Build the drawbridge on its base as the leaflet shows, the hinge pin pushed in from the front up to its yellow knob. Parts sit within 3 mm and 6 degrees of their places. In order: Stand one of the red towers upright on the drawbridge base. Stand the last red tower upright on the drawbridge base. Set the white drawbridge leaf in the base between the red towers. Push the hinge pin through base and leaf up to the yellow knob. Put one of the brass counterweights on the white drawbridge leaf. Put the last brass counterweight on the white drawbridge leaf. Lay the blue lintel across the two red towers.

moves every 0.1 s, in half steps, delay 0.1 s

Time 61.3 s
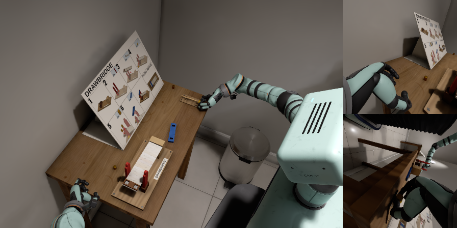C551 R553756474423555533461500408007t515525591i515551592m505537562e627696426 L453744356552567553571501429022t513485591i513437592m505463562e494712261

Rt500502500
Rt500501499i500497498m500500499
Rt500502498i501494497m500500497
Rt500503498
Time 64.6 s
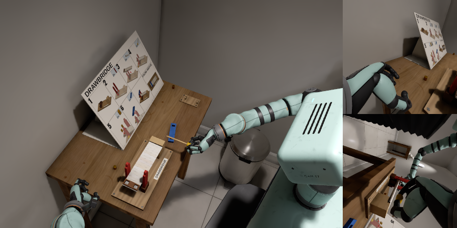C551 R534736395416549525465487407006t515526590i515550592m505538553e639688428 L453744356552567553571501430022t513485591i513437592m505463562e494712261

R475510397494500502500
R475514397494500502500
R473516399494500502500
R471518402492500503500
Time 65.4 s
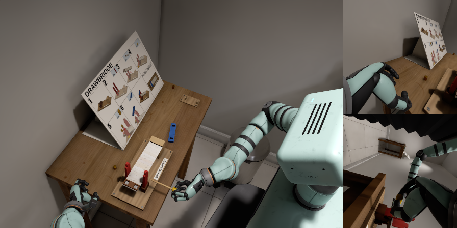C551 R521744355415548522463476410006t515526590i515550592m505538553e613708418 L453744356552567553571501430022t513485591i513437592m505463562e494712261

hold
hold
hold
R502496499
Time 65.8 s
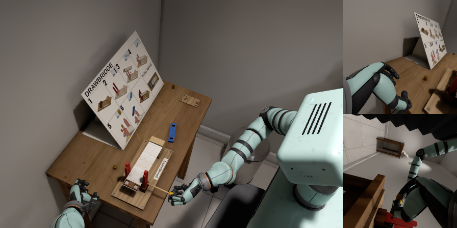C551 R520744354415548521463475411006t515526590i515550592m505538553e613709418 L453744356552567553571501430022t513485591i513437592m505463562e494712261

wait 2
R500498500499500498500
R498498501498500497500
R497498502
R497498502
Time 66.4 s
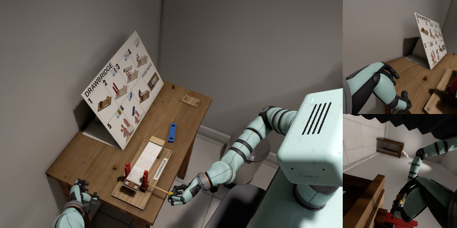C551 R519744354416550521463474411006t515526590i515550592m505538553e612708418 L453744356552567553571501429022t513485591i513437592m505463562e494712261

R493496504
R487496506
R483498506
R481498507e479492504
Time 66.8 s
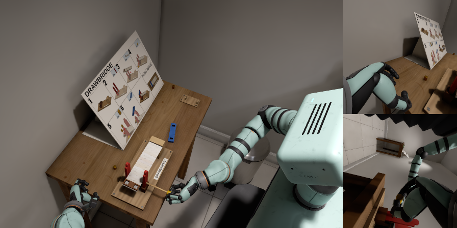C551 R517744355416550521463474411006t515526590i515550592m505538553e610708418 L453744356552567553571501429022t513485591i513437592m505463562e494712261

R478496510
R476496511
R474498512
R474498512
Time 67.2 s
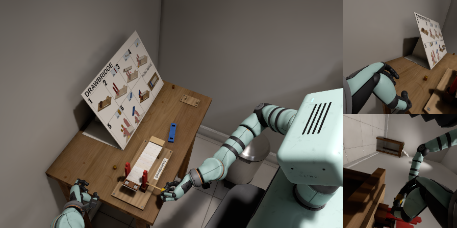C551 R511744357416550521463474411006t515526590i515550592m505538553e605706419 L453744356552567553571501430022t513485591i513437592m505463562e494712261

R473496510
R473496510
R474498512
R474496512
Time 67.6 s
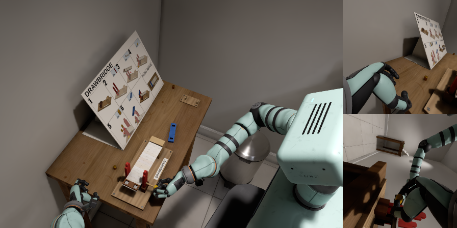C551 R505744360416550521463474411006t515526590i515550592m505538553e601706419 L453744356552567553571501430022t513485591i513437592m505463562e494712261

R478496510
R484498508
R487496506
R491496504
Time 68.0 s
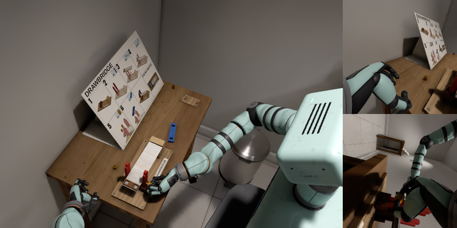C551 R500744362416550521463474411006t515526590i515550592m505538553e598705419 L453744356552567553571501429022t513485591i513437592m505463562e494712261

R497498502t499504498i501495499
R500498500
hold
hold
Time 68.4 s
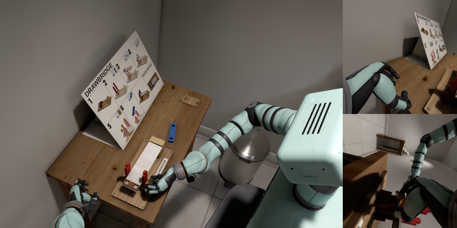C551 R498744363416550521463474411006t514526590i515550592m505538553e598705418 L453744356552567553571501429022t513485591i513437592m505463562e494712261

Rt500503499i501496498 L512502519500502500500t500497500i500503500
Rt500501499i500499499 L524508541500504500500t501494500i501505500
Rt500499500i500501500 L535514565500506500500i501505500
Rt500498500 L543520582502510499500
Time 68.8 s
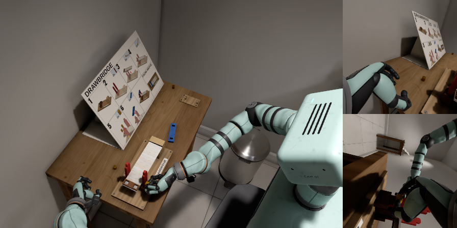C551 R498744363416550521463474411006t514526590i515550592m505538553e598705418 L456746362553567552569501428017t514481591i514440592m505463562e495712268

R503496501t500497500i500502500 L546520587502512499500t500501499i500501499
R504494500t500497500i500503500 L546518582502512499500t500499499i500504499m500500499
R519488497500504500500t499495500i499507499m500500501 L536516563500510500500i500501500m500500501
R537480498498510501500t500495500i499508499m500499505 L526512540500508500500i500503500m501500500
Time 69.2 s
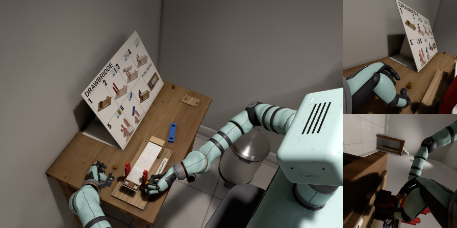C551 R499744363416550521462474411011t514522590i515553593m505538553e599705419 L466751381559566547562501422013t514480590i514443591m505463562e497711285

R551470513499520503500t500497500m500498506 L516504521i500498500m500500501
R557462533499526503500i499503500m500499506e555494515
R550466556500530500500m500500505e556486516 L501496497500500500500
R537474576499534498500e553484516 L501498497
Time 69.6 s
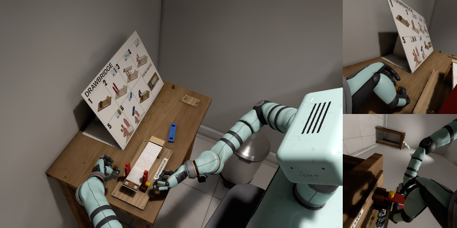C551 R510738368420549534449473419017t514518590i514560592m505536559e611703422 L469753385560566546560500420013t514478590i514442591m505464563e498710288

R526482588498532497500m500500502
R519488592500532496500m500500501
R514492596500532496500m500500501
R511496595498530494500
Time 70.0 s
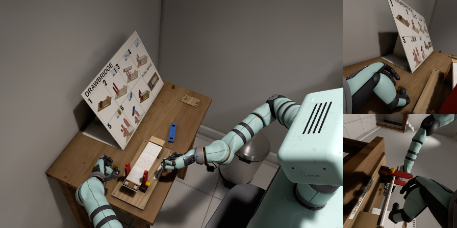C551 R516735389433553552429474434017t514518590i514560592m505536562e620699425 L468753385560566546560500420013t514479590i514442591m505464563e498710288

R508500594500528493500e514474515
R508504594500528493500e510474515
R507504596499528491500
R507506596499526491500
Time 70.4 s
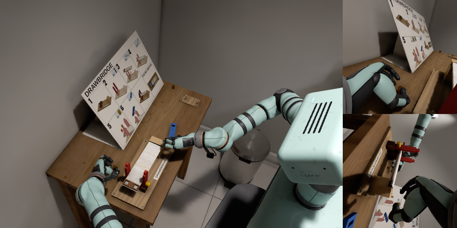C551 R519736411448557564416478451017t514518590i514560592m505536562e623693429 L469753385560566546560500420013t514479590i514442591m505464563e498710288

R506508594498526494500
R506508594497526492500
R506510594499526491500e488482510
R506512594499526491500
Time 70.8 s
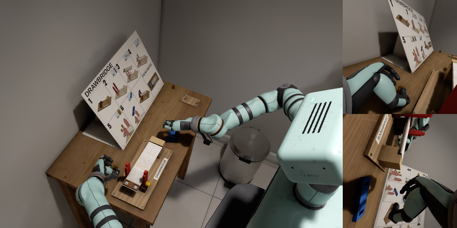C551 R520738434465561572406483469017t514518590i514560592m505536562e623689431 L469753385560566546560500420013t514479590i514442591m505464563e498710288

R504512595499524491500
R504514595499522491500
R505514592497522492500
R505514592498522494500
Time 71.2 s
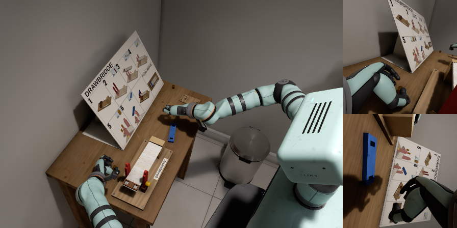C551 R522742456483563576401489487017t514518590i514560592m505536562e619687432 L468753385560566546560500420013t514479590i514442591m505464563e498710288

R505516592498522494500e462494503
R505518592497522492500
R503516590499520491500
R502516582500518493500
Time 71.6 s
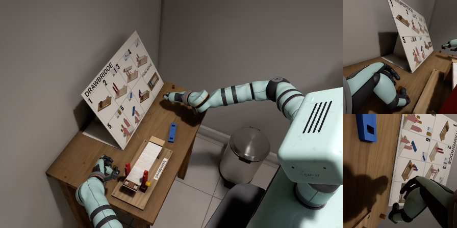C551 R523747477499565576400495504017t514518590i514560592m505536562e611686432 L468753385560566546560500420013t514479590i514442591m505464563e498710288

R502510565500514496500
R502506544501508497500
R500502519499504498500
R500496504
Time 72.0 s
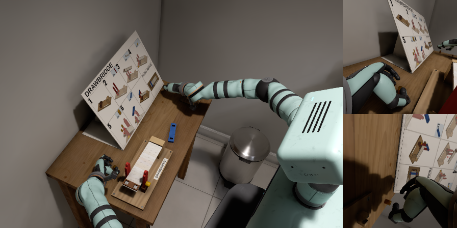C551 R524750491508566575401498513017t514518590i514560592m505536562e604686432 L468753385560566546560500420013t514479590i514442591m505464563e498710288

hold
hold
hold
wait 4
L502504496
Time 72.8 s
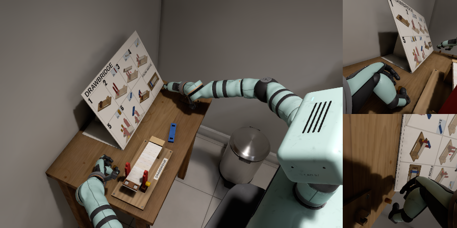C551 R524750491508566575401498513017t514518590i514560592m505536562e604686432 L469753385560566546560500420013t514479590i514442591m505464563e498710288

L504514495
L505514497
L502510496
L501504497
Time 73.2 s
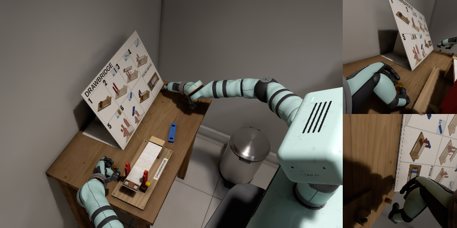C551 R524750491508566575401498513017t514518590i514560592m505536562e604686432 L469756385560566546560500420013t514479590i514442591m505464563e499711289

hold
hold
hold
Lt500496501i500504501
hold
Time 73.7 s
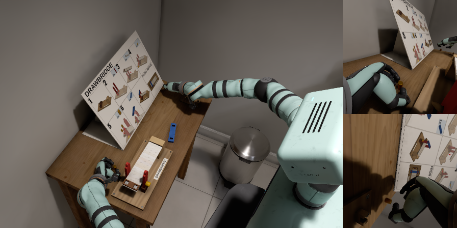C551 R524750491508566575401498513017t514518590i514560592m505536562e604686432 L469757385560566546560500420012t514478590i514442591m505464563e499711290

Li500505500
Lt501498500i501505500
Lt501498500i501505500
Li501505500
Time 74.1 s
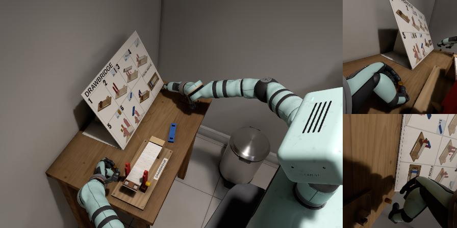C551 R524750491508566575401498513017t514518590i514560592m505536562e604686432 L469757385560566546560500420005t515474591i515448592m505464563e499711290

Lt500498500i500505500
Lt500498500i500505500
Lt500501499i500501499
Lt500498498i501503498m500500498
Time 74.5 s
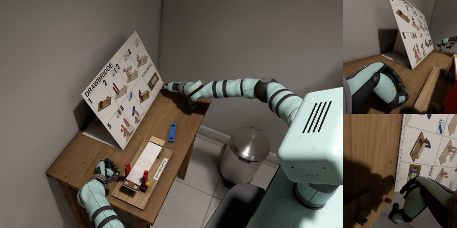C551 R524750491508566575401498513017t514518590i514560592m505536562e604686432 L469757385560566546560500420003t515474591i515452593m505464563e499711290

L501492497i501503497m500500497
L501486497t500495498i500504498
L502478496m500500497
L502472496m500500497
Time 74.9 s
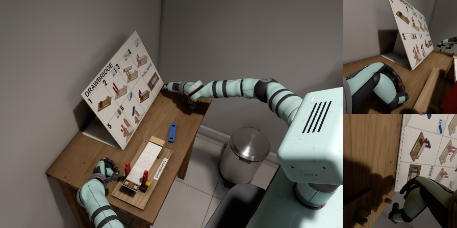C551 R524750491508566575401498513017t514518590i514560592m505536562e604686432 L469755385560566546560500420002t515473590i515452591m505463559e499711288

L501470497
L501474497i501504498m500500497
L501482497
L502490499
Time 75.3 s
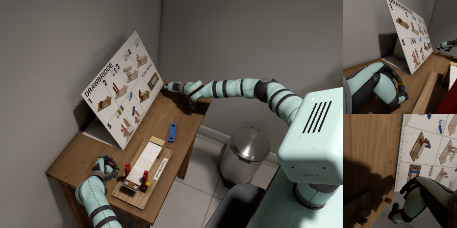C551 R524750491508566575401498513017t514518590i514560592m505536562e604686432 L469750385560566546560500420002t514473590i516452592m505463556e497710286

Lt501497499m500499498
hold
hold
L501480487
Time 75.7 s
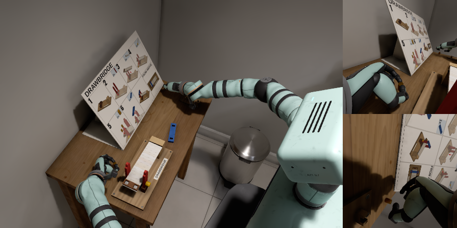C551 R524750491508566575401498513017t514518590i514560592m505536562e604686432 L469750385560566546560500420003t515473590i516452592m505462554e497710286

L502462477
L504450457
L509444440
L518446429
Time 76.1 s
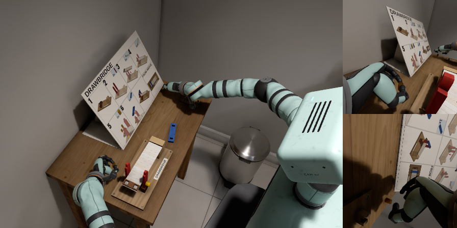C551 R524750491508566575401498513017t514518590i514560592m505536562e604686432 L470740377560566546561500420003t515473590i516452592m505462554e495711274

L529454427501502497500
L543468434502502496500
L555482448503502498500
L549500469
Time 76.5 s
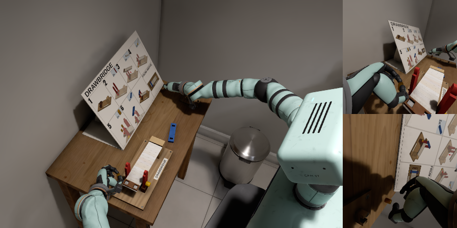C551 R524750491508566575401498513017t514518590i514560592m505536562e604686432 L479733363560565546560501420003t515473590i516452592m505462554e497713257

L536512489
L519508497
L506500498502502499500
hold
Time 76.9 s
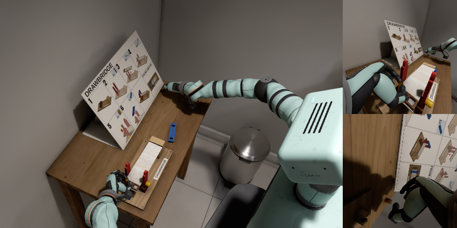C551 R524750491508566575401498513017t514518590i514560592m505536562e604686432 L483735362561564546560501420003t515473590i516452592m505462554e499715255

L501498497
hold
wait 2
L500500500498498501500
L497504502
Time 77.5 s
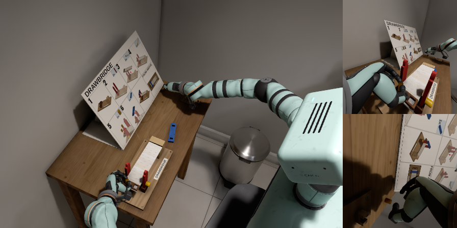C551 R524750491508566575401498513017t514518590i514560592m505536562e604686432 L483735362561564546560501420003t515473590i516452592m505462554e499715255

L498504501498500501500
hold
L501502497
L502506496
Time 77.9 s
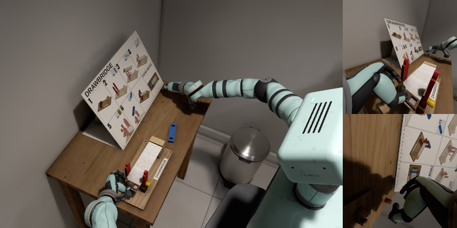C551 R524750491508566575401498513017t514518590i514560592m505536562e604686432 L483737362560565546560500420003t515473590i516452592m505462554e499715256

L503506498
L503506498
hold
hold
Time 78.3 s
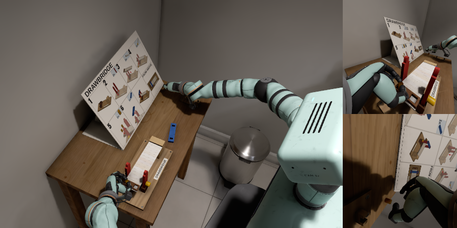C551 R524750491508566575401498513017t514518590i514560592m505536562e604686432 L483739362560565546560500420003t515473590i516452591m505462554e500716256

hold
R502502511t500501500i500499499 Lt500498499i500502499
R503506524502500499500t500503500i501496499m500500499 Lt499500500i500501500
R502508529501502497500t500500501i500499500m500501500 Lt500501500i500499500
